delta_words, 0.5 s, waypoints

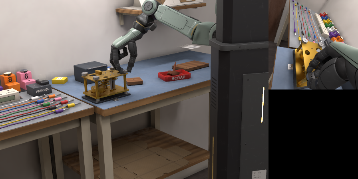R -54 398 1622, 0 100 -1, -100 0 -7, 11, tips 15 41 149, 32 71 150, 7 71 149, -13 52 67. Base. Camera 510, -1 29 96, 100 4 0

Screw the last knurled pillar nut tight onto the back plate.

R left 1 up 1 cw 6 close 11t511526491i496486495m500491496r500500500 B500500500
